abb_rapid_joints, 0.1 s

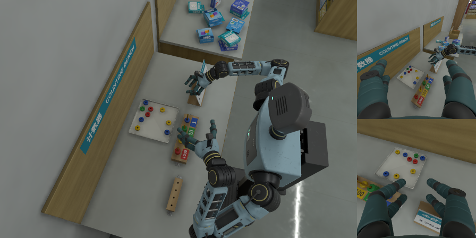R joints -47 56 36 132 62 -47 91, 434 -355 196, 69 22 -69, 30 -95 0, 40, tips 19 -28 131, 19 28 131, -19 28 131, -19 -28 131. L joints 53 39 -9 144 -96 81 -72, 358 56 529, 47 -82 -33, -88 -48 -7, 112, tips 19 66 131, 19 -66 131, -19 -66 131, -19 66 131. Torso joints 807. Base. Camera 372 475 1399, 6 -46 -89, -98 -19 3
T_ROB_R: MoveAbsJ [-47.1,55.9,36.1,131.9,62.2,-47.1,90.9], vmax, fine, tool0;
T_ROB_R: g_MoveTo 40.3;
T_ROB_R: Set_thumb [18.6,-28.5,131.2];
T_ROB_R: Set_index [18.6,28.0,131.4];
T_ROB_R: Set_middle [-18.6,28.4,131.2];
T_ROB_R: Set_ring [-18.6,-28.3,131.2];
T_ROB_L: MoveAbsJ [52.8,39.0,-8.6,143.9,-95.6,81.1,-71.5], vmax, fine, tool0;
T_ROB_L: g_MoveTo 111.7;
T_ROB_L: Set_thumb [18.6,66.1,131.0];
T_ROB_L: Set_index [18.6,-66.1,131.0];
T_ROB_L: Set_middle [-18.6,-66.1,131.0];
T_ROB_L: Set_ring [-18.6,66.2,131.0];
Set_torso [807.1];
Set_base [0.0,0.0,0.0];

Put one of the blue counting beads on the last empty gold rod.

T_ROB_R: MoveAbsJ [-51.4,40.5,45.7,133.4,62.9,-50.9,83.4], vmax, fine, tool0;
T_ROB_R: g_MoveTo 40.2;
T_ROB_R: Set_thumb [18.6,-27.8,130.9];
T_ROB_R: Set_index [18.6,27.8,131.1];
T_ROB_R: Set_middle [-18.6,29.3,131.5];
T_ROB_R: Set_ring [-18.6,-28.3,131.4];
T_ROB_L: MoveAbsJ [52.8,39.0,-8.6,143.9,-95.6,81.1,-71.6], vmax, fine, tool0;
